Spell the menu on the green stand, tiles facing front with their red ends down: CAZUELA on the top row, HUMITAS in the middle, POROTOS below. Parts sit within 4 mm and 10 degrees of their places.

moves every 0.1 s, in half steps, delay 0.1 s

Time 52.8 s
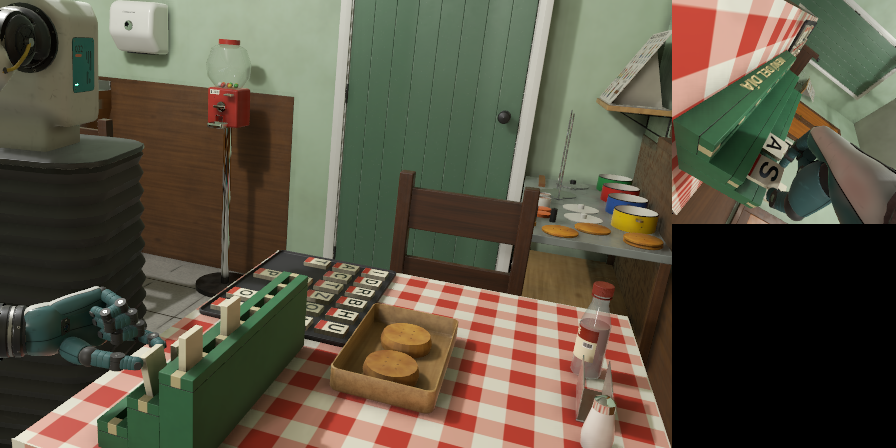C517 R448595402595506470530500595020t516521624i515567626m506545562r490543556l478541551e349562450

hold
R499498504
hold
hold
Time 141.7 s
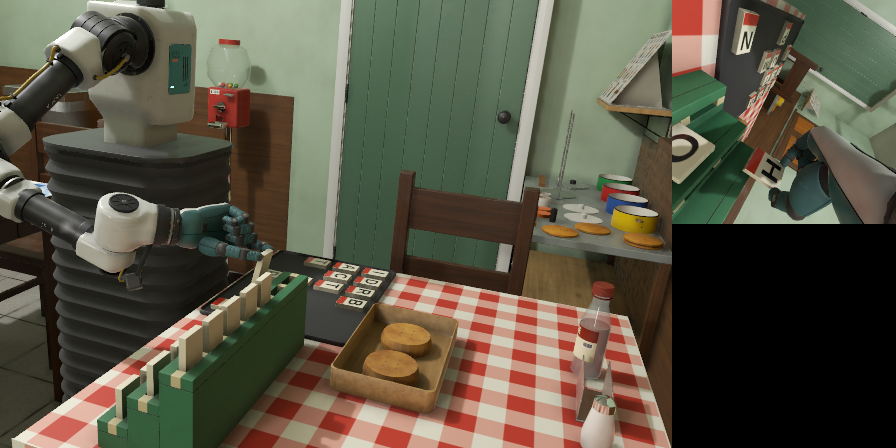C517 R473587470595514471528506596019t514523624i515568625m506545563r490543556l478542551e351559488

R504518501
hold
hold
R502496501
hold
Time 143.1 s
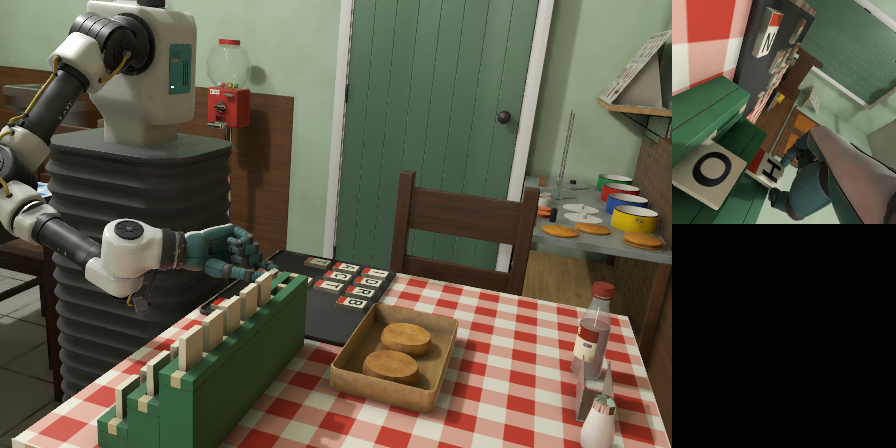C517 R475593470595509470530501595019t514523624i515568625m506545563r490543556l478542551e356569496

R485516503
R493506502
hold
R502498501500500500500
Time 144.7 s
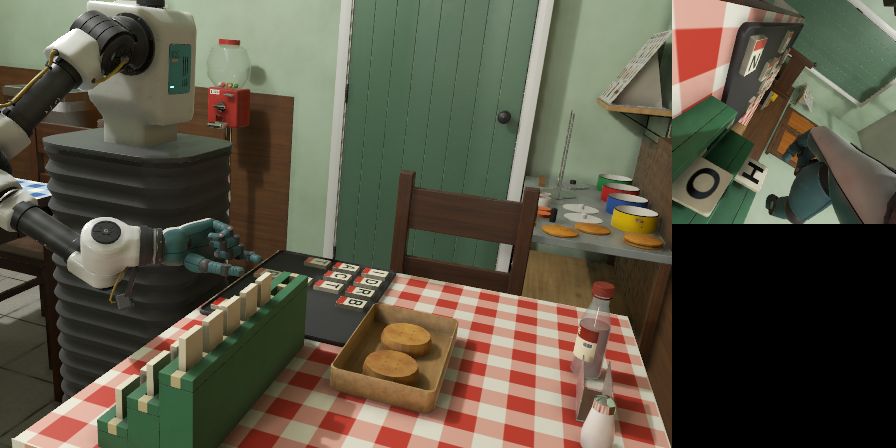C517 R467591475595511471529499596031t515515624i514578625m506543572r490541562l479539556e346560493

R514512554511494521500r500500502l500500502
R523518558513492525500r500500502l501499502
R530522559514492528500l501500502
R537524557515492529500
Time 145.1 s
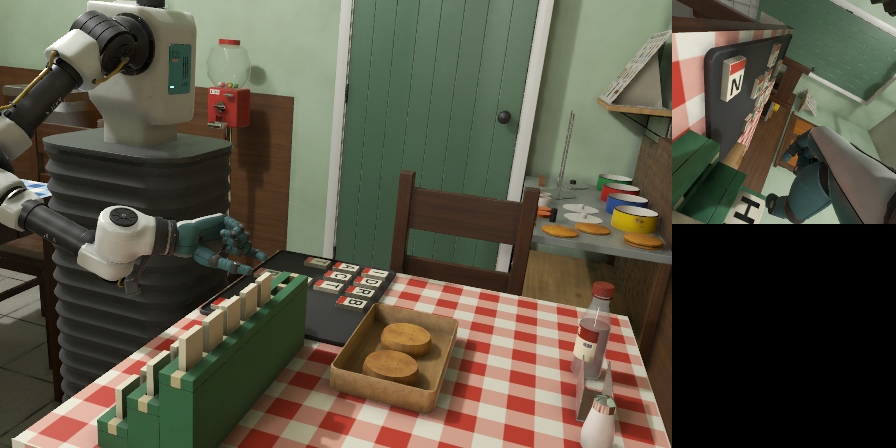C517 R470596485593528477525496597031t515515624i514578625m506543574r490541565l479539558e348564495

R541524555515492529500r500500501
R547526554515492532500
R550526556514494534500
R556524559515494537500
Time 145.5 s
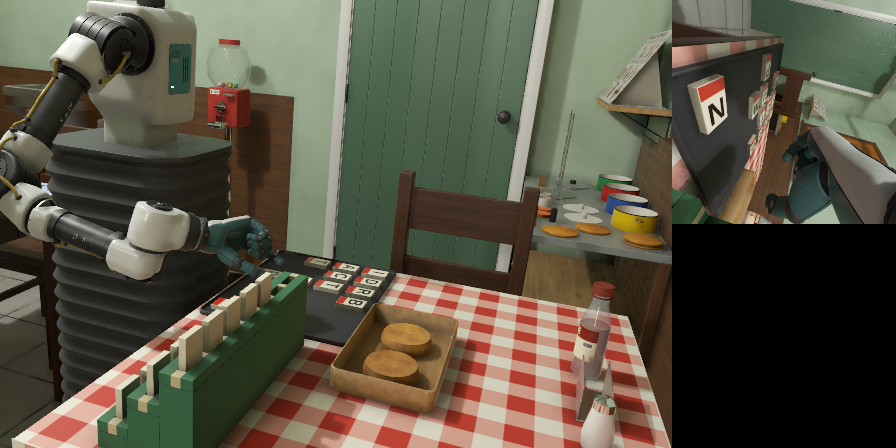C517 R478602496587548484522491597031t515515624i514578625m506543574r490541566l479539559e359573499

R557524560515496539500
R557520560514496541500
R555518560512496543500
R555514560512496543500
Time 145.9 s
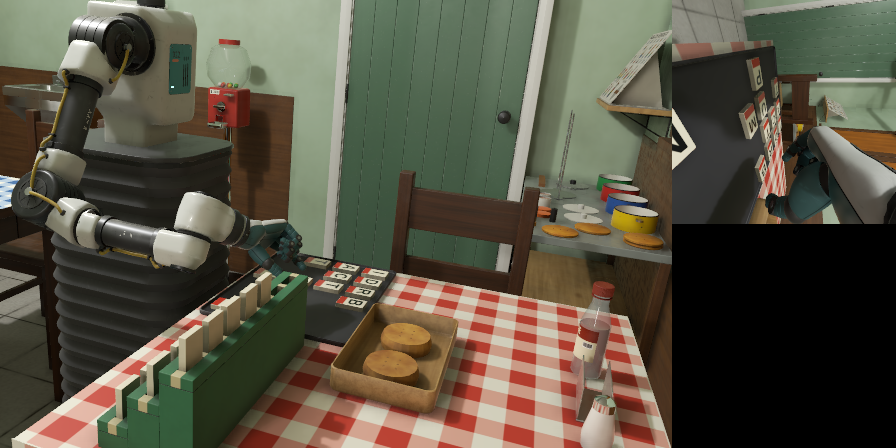C517 R489607508572569492523489597031t515515624i514578625m506543574r490541566l479539559e377581505

R553510559512498543500
R553508559511500541500
R550504559509500540500
R549504561508500542500
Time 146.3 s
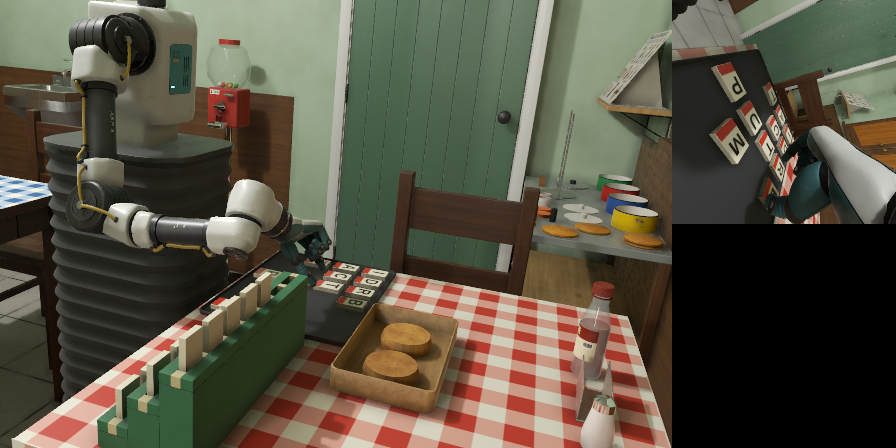C517 R498611519550587498525488596031t515515624i514578625m506543574r490541566l479539559e398584513

R547500560508500542500
R546498561507500541500
R543498562507502541500
R541498562507502541500
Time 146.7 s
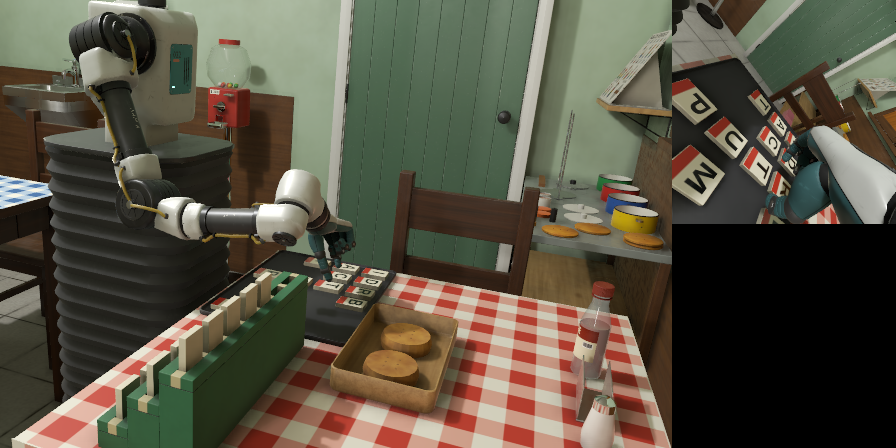C517 R506612531524597502528491595031t515515624i514578625m506543574r490541566l479539559e418580522

R536498558505502539500
R531500555503502535500
R526504548501502528500
R518508539501500521500
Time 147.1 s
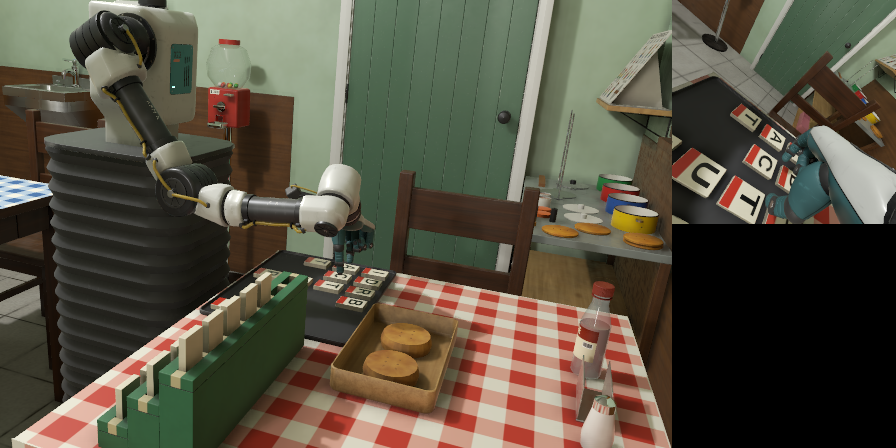C517 R512613541500600504531496595031t515515624i514578625m506543574r490541566l479539559e432573528

R509516527502500514500
R505528514
R501530506500502503500
R500516503
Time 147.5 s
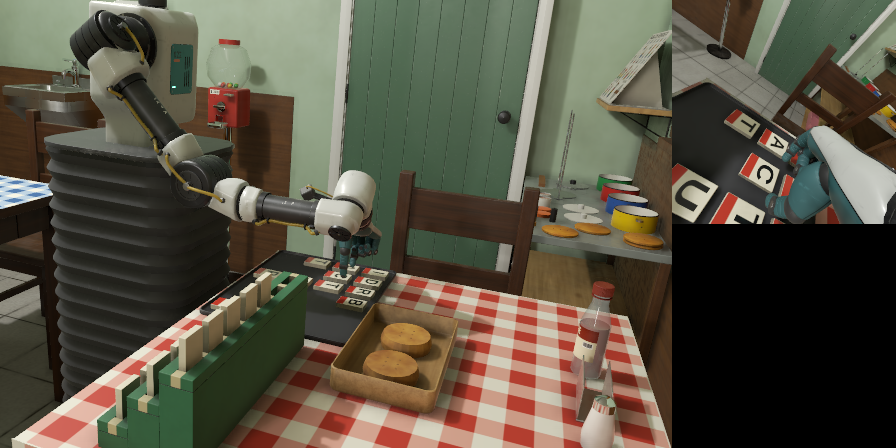C517 R513618544493600505532497595031t515515624i514578625m506543574r490541566l479539559e436571529

hold
hold
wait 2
R499512504498498499500t500505500i501495500
R499522504
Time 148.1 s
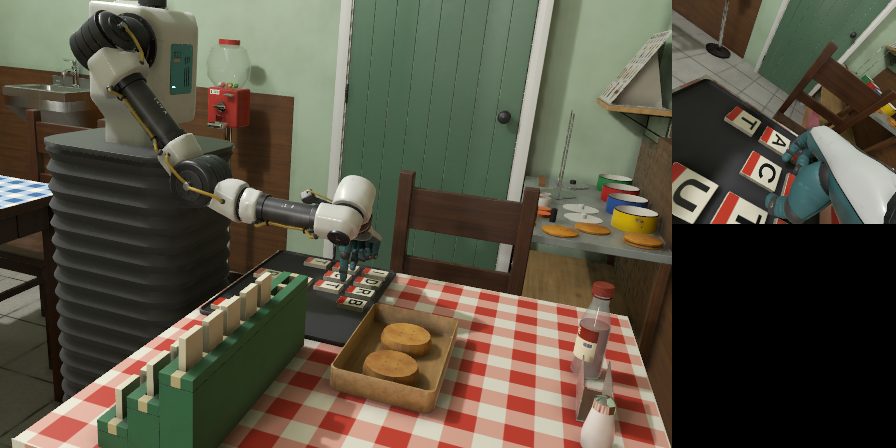C517 R513619544493600505532498595030t515516624i515578625m506543574r490541566l479539559e436571529

R499520504t500505500i501495500
Rt500504500i500495500
Rt500504500i500495500
Rt499504500i499495500
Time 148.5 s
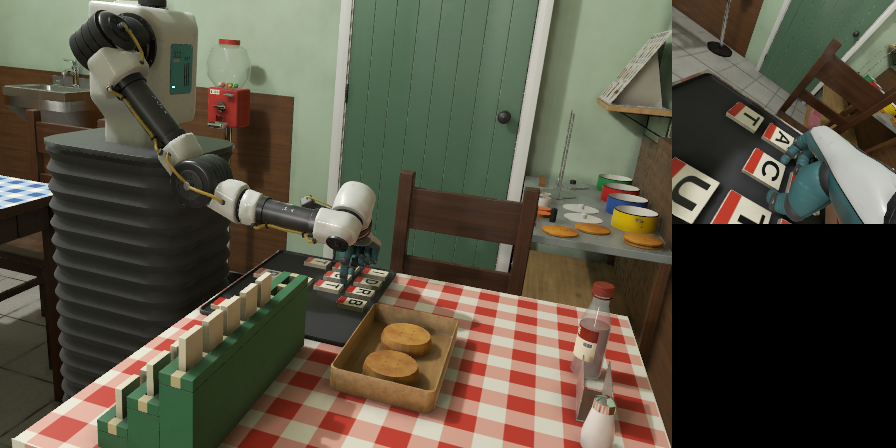C517 R513622545493600504531498595022t516520625i515571626m506543574r490541566l479539559e436571530

Rt499505500i499495500
Rt500501500i500499500
Rt500507498i501493498r500500499
Rt500514497i502487497m500500497r500500497l500500498
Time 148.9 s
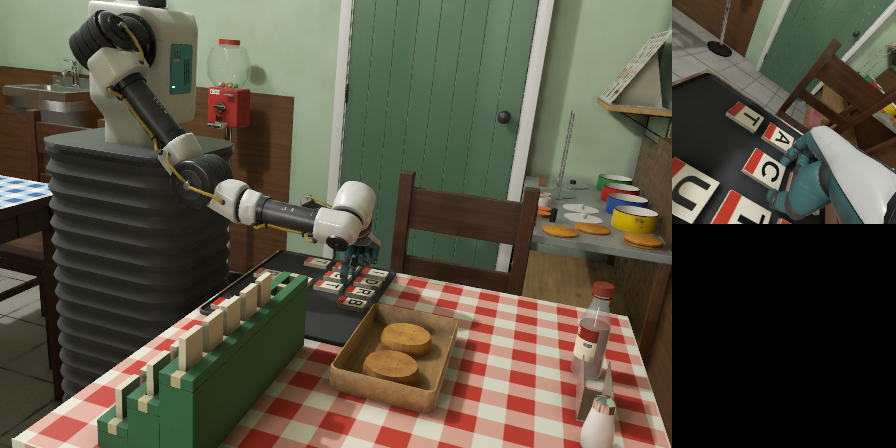C517 R513622545493600504531498595020t516521625i515569626m506543574r490541566l479539559e436571530

Rt501519495i502483495
R499490502t501518496m500500497r500500497l501500497
R497476500t501519496i502484496m500500497r500500497
R494460488498498493500t501518496m500500497r500500497l501501498
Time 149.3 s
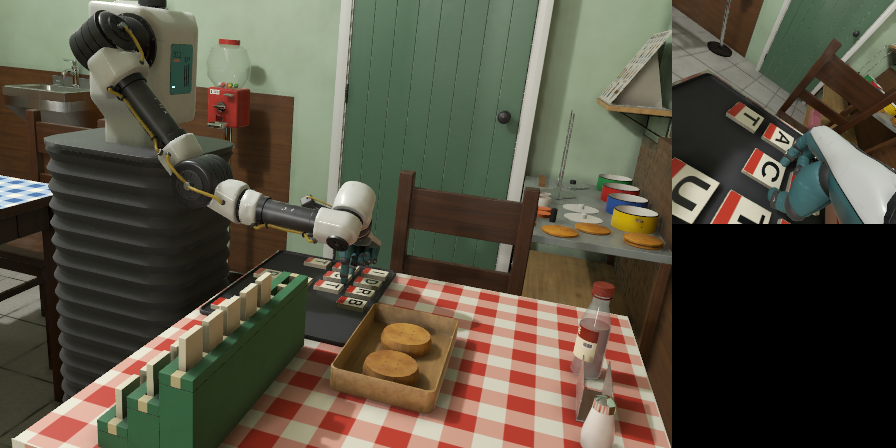C517 R513620545494600504531498595018t515522624i515568625m506543570r490540562l479539556e436571530

R489452469497498485500m500500497r500500497l500500498
R483450447495498474500i503482495m500500497r500500497l500500498
R474450429495498468500
R469450420492496461500m500500497r500501497l500501498
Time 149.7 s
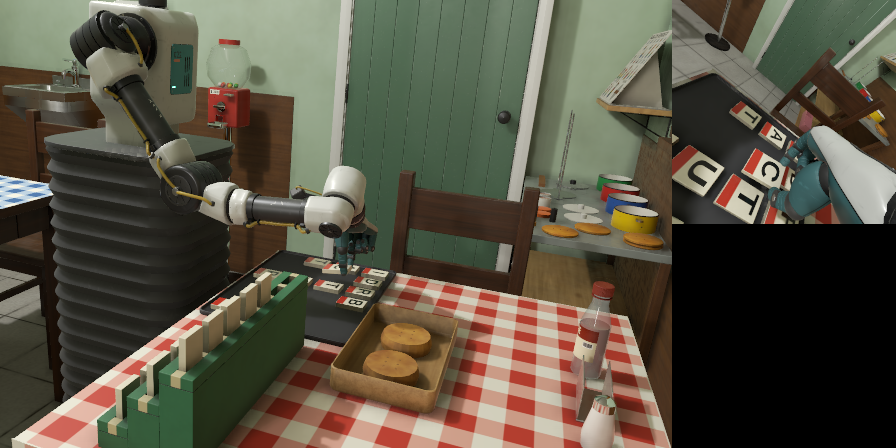C517 R511611535509600501530496595018t515523624i515568626m506543566r490540559l479540554e428575525

R465450417491496460500
R464450416489496459500
R464450419489498459500m500501498r499501499l500501499
R461452419488498460500
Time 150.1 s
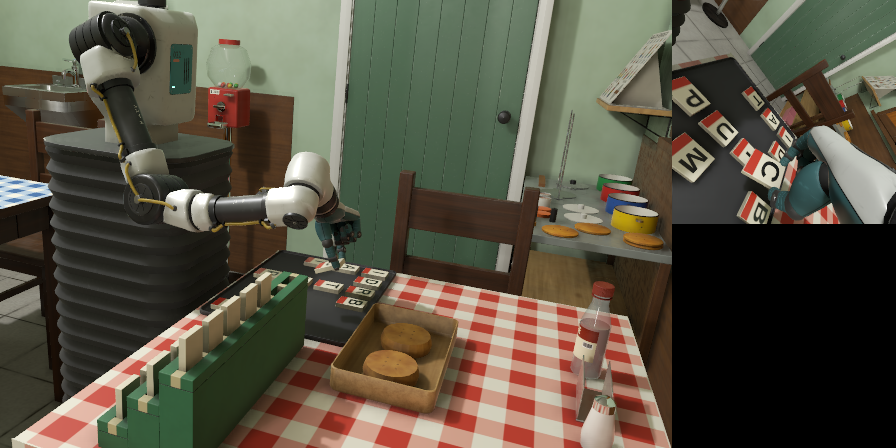C517 R506602519536593496526495596018t515523624i516568626m506544564r490541557l479541552e414578513

R460452421488498460500
R462450422488498460500t502517496m500501499r500501499l500501499
R460448424486498459500
R460448424486500459500
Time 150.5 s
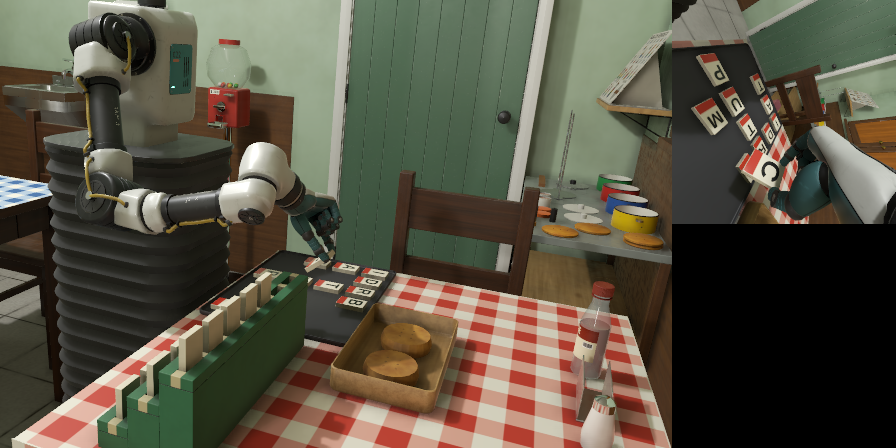C517 R499592503559580489523496597019t515523624i516568626m506545562r490542556l478542551e397576500

R459446422483500459500
R462446422483500459500
R462446422483500459500
R463450421482502461500
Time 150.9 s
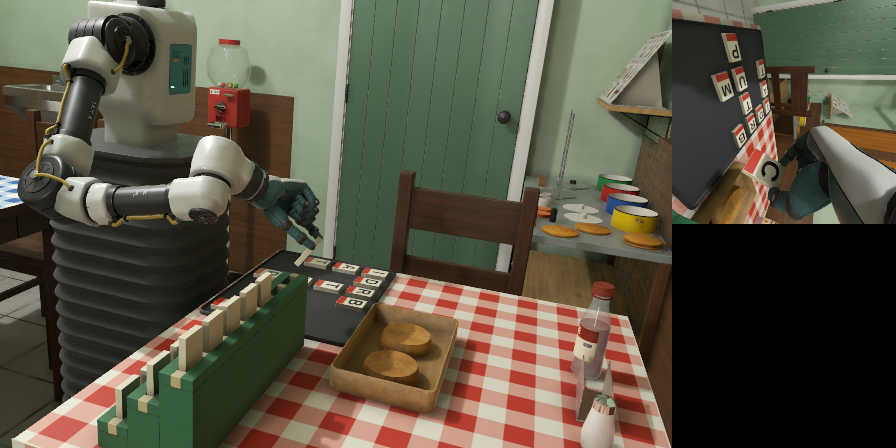C517 R492582488578560483522499598019t516523624i516568626m506545562r490543556l478542551e379567488

R463454418479504461500
R468464424481506465500
R472476432483506469500
R480490447487506477500
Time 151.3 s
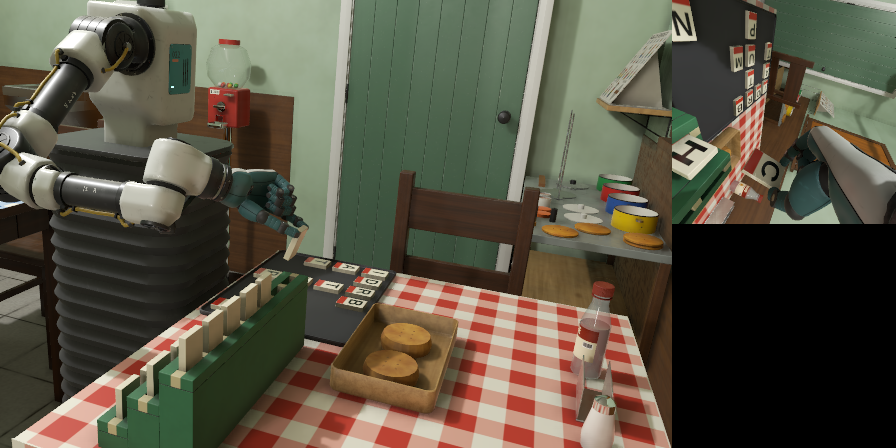C517 R486574473589538475525505597019t516523624i516568626m506545562r490543556l478542551e365556481

R486502459489504484500
R495514474492504491500
R501526486
R505528496
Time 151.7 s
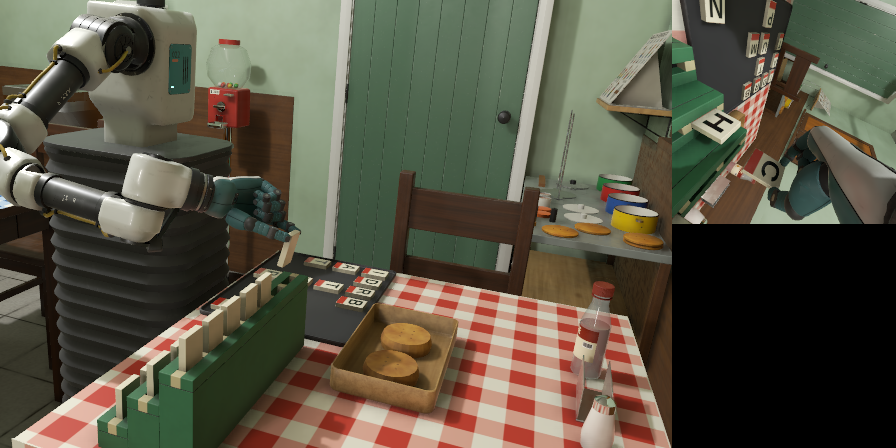C517 R485576466591530471528508596019t516523624i516568626m506545562r490543556l478542551e363556481

R504516501498500499500
hold
hold
hold
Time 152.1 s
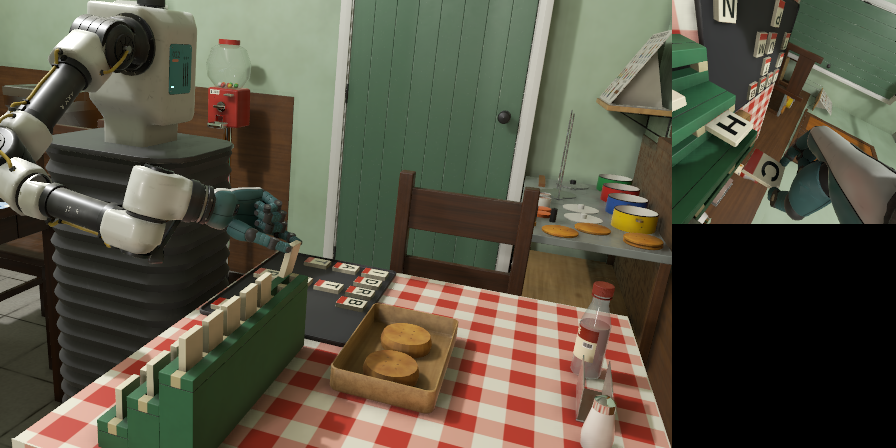C517 R485578466591529471528508596019t516523624i516568626m506545562r490543556l478542551e364558483

R500504503502500501500
R505512504504502501500
R511512506
R515508507
R508506503502500491500
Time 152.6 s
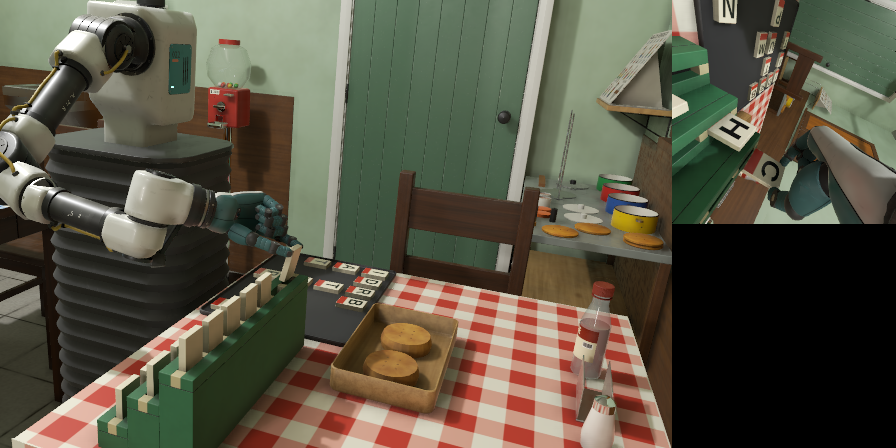C517 R486581466591530471528506596019t516523624i516568626m506545562r490543556l478542551e366562485

R494508501503500480500
R480518502501500470500
R476524504496502466500
R482518504496502476500
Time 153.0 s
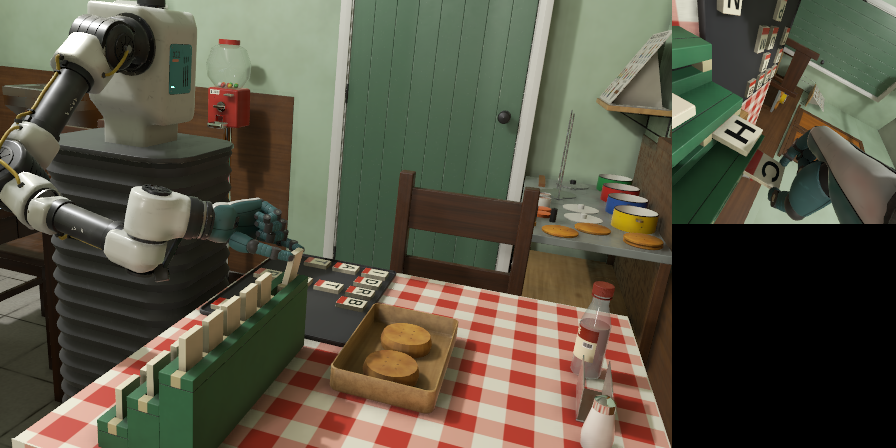C517 R485583466594518471529502596019t515523624i516568626m506545562r490543556l478542551e363567490

hold
hold
hold
Rt501513497i501487496
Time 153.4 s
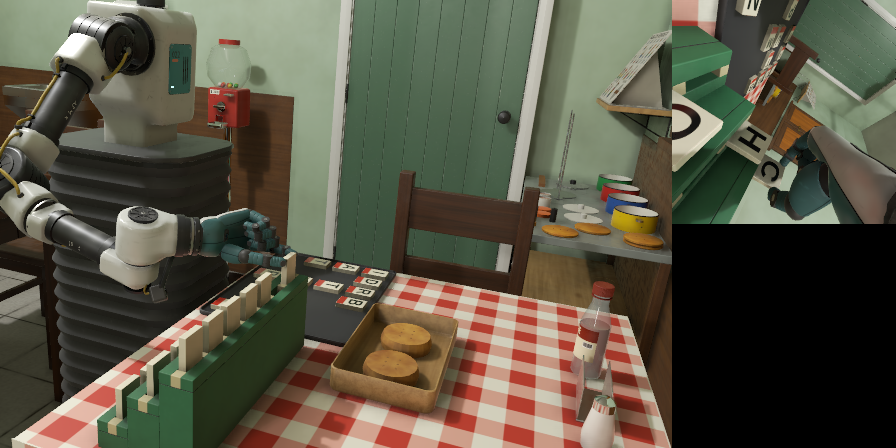C517 R483584466595510471530501596019t516523624i516568626m506545562r490543556l478542551e362568492

R499496504t500504499i500495499
R494490505t500499500i500501500
R487484507t500497500i501503500
R475476509t500496500i501505500
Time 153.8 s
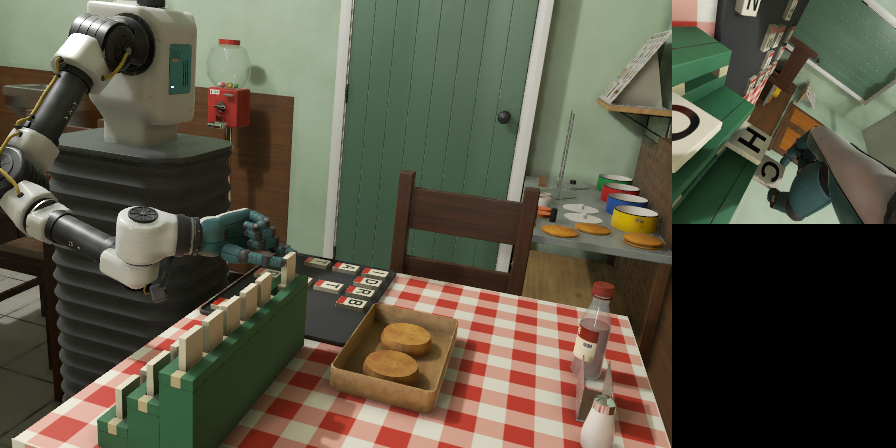C517 R483584467595510471530501596021t515521624i515569626m506545562r490543556l478542551e361567491

R469472514t500492500i500510500m500499505r500500503l501498502
R474478523502498504500t500495500i500508500m500498507r500499504l500499503
R486488535505496509500i499504500m500499508r500498507l500499504
R500500546508496516500m500500507r500499504l500499503
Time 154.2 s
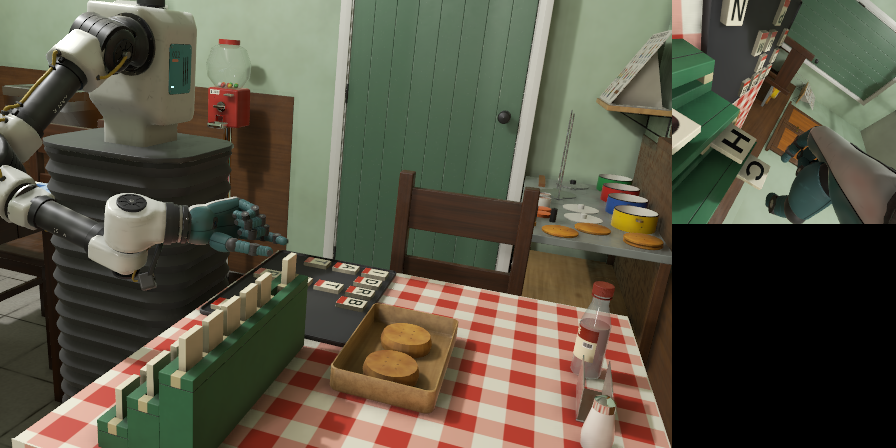C517 R478580470595512471529500596031t515515624i516579626m506544568r490542559l478541553e354559487

R510512556511494521500t500501500m500500505r500500504l501497504
R522520563513492525500r500500502l501498503
R530528566515490529500r500500502l501500504
R537532569515490532500m500500501r500500502l500500502
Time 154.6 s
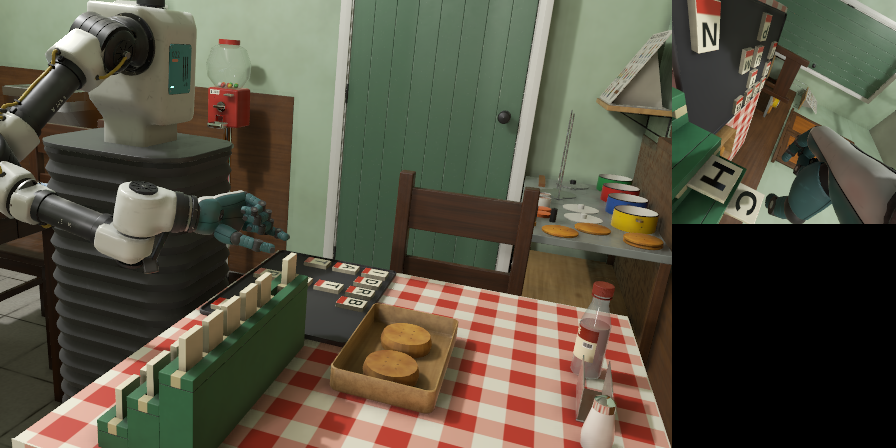C517 R480583481593527477525497597030t515515624i515578625m506543574r490541564l479538558e357563490

R542534573517492536500r500500502
R548534575516494538500r500499501l500500501
R551534578517494541500
R551532578515496542500
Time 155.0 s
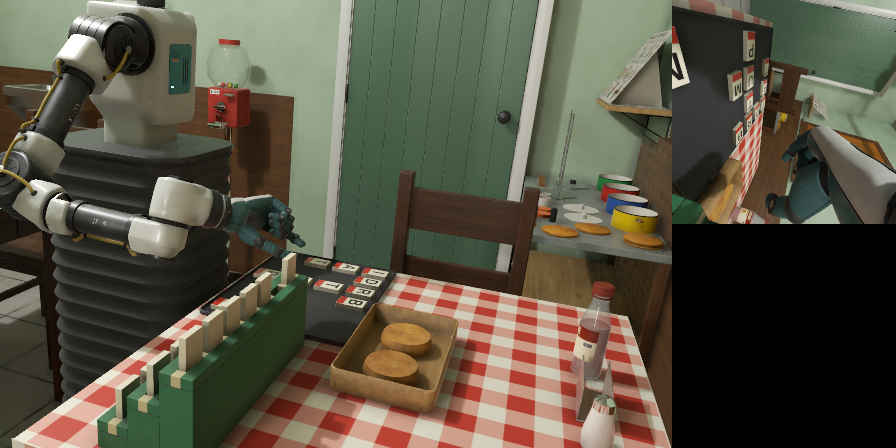C517 R488591495585550485522492597030t515516624i515578625m506543574r490540566l479539560e371574496

R550528579514496544500
R550526579514498544500
R550524579514498544500
R550520579512498543500
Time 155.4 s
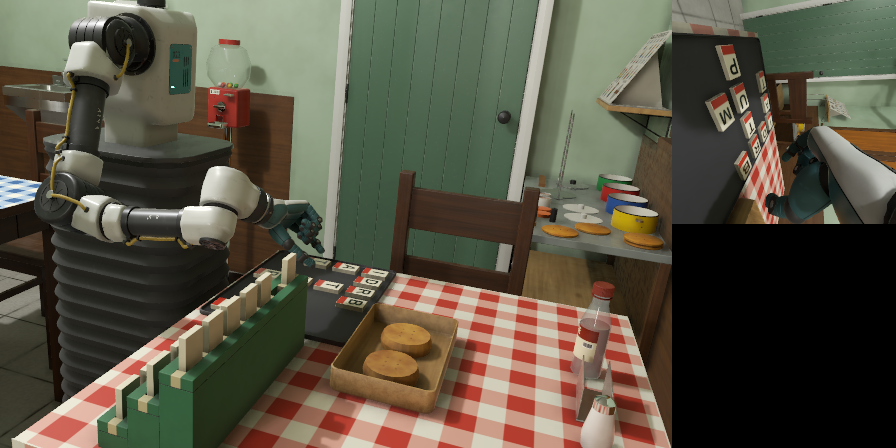C517 R497599510568573492523489597030t515516624i515578625m506543574r490540566l479539560e391581507

R548518578512498543500
R547518580510500543500
R546518581510500543500
R545516583510500543500
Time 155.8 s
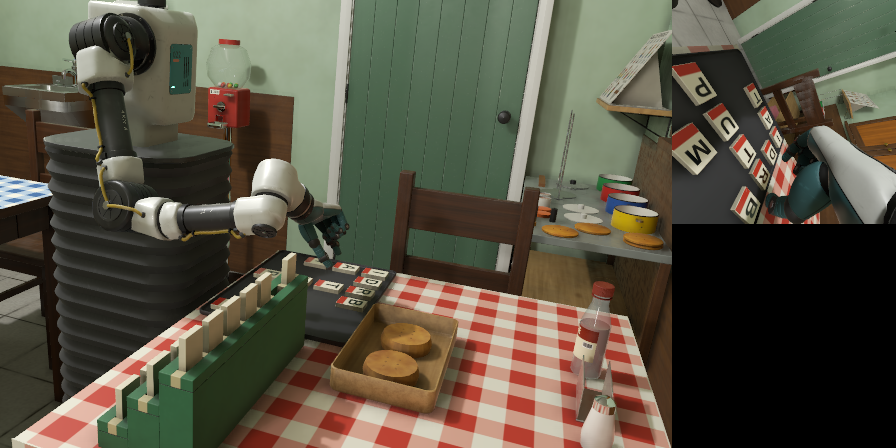C517 R506604525545590498525489596030t515516624i515578625m506543574r490540566l479539560e411582519

R543514584510502543500
R541514588507502543500
R538514588505502542500
R533516584505502539500
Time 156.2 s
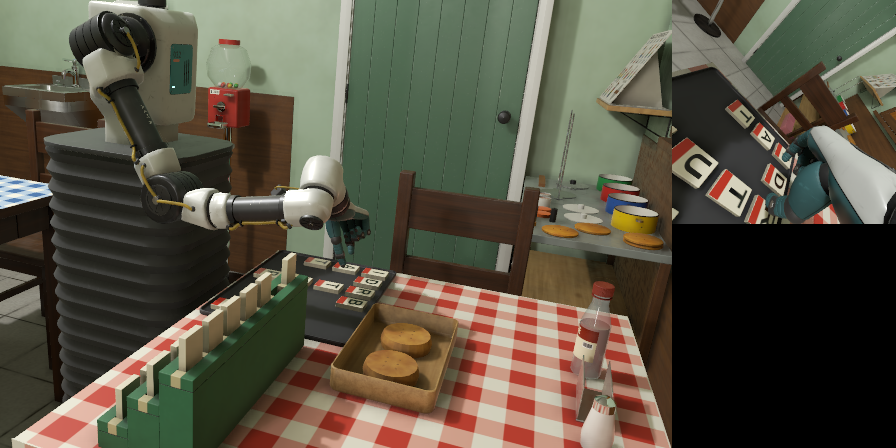C517 R513608542517599503529492595030t515516624i515578625m506543574r490540566l479539560e429576530

R530518579505502536500
R522522566502502530500
R517526553501502521500
R508532532500502513500
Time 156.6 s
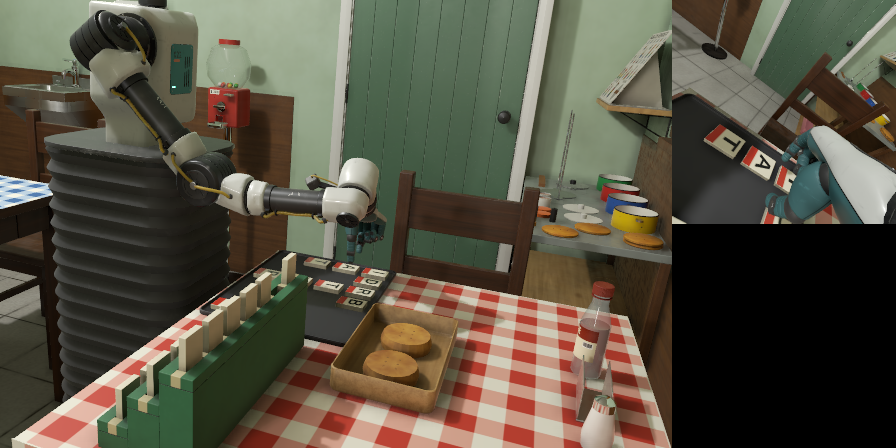C517 R518612556494600506531497595030t515516624i515578625m506543574r490540566l479539560e440568536

R502534517501500506500
R499524504
hold
hold
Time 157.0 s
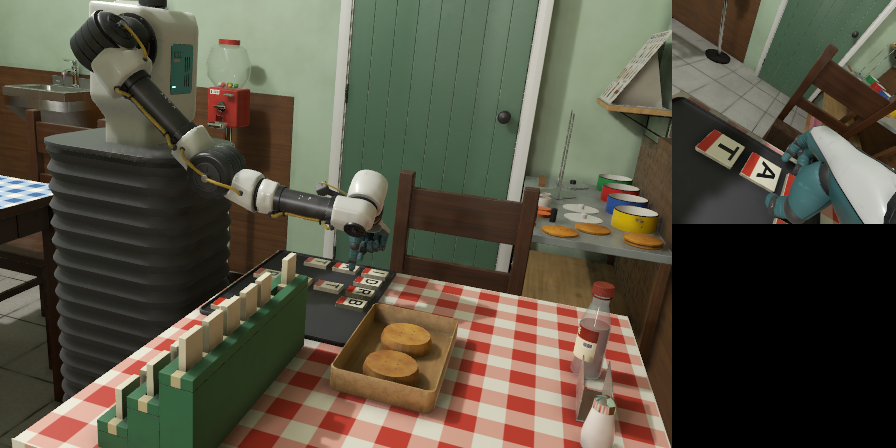C517 R518618559489599506532498595030t515516624i515578625m506543574r490540566l479539560e442567536

hold
hold
R498512503t500505500i500495500
R496524502500502500500
R496520502i500495500
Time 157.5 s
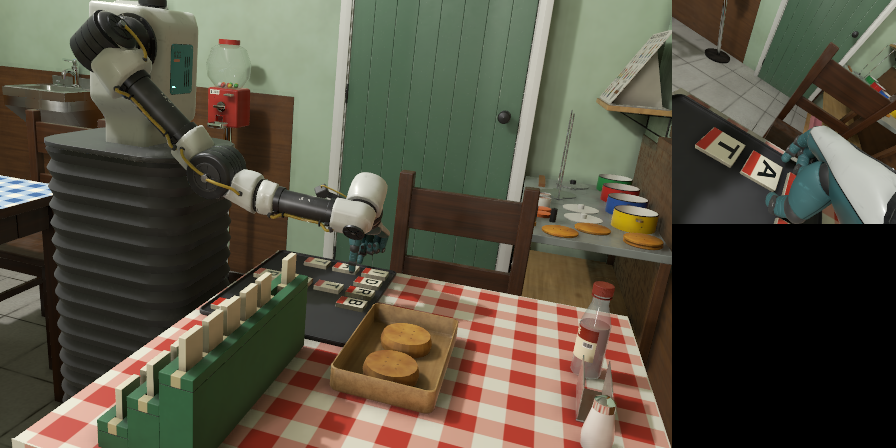C517 R518621559489599506532497595025t515519624i515575626m506543574r490540566l479539560e442567536

R499506502t499504500i500494500
hold
Rt499504500i500494500
Rt499505500i500494500
